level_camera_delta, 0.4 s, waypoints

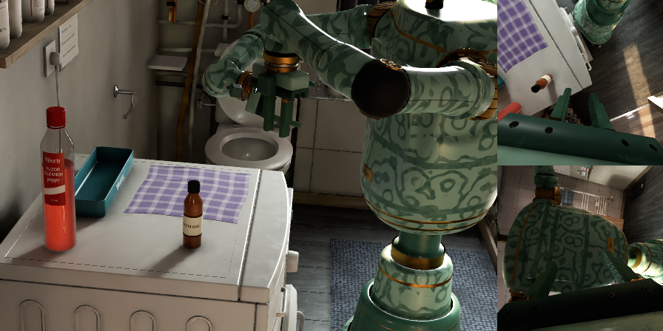R 155 594 1775, 90 10 -42, -25 91 -31, 85. L 86 559 1515, 0 100 0, 68 0 -73, 33. Base. Camera 853, 2 39 92, 100 -6 0

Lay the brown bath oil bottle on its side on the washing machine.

R499501468515530467500 L499503495500488500500
